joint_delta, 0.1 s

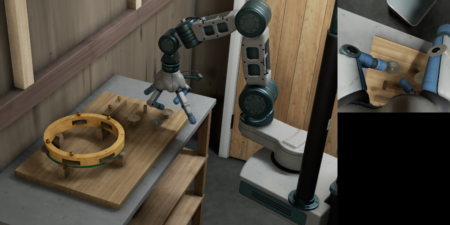R joints 2 -22 3 120 0 57 -62, 516 95 914, 0 0 -100, 16 99 -1, 46, tips 0 -32 128, 124 0 138, 0 33 128, -124 0 138. Torso joints 530. Camera -557 1405 1928, 54 -66 -52, -76 -65 4

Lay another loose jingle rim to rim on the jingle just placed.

R499499507506500488502500t500500500i500500500m500499499r500500500
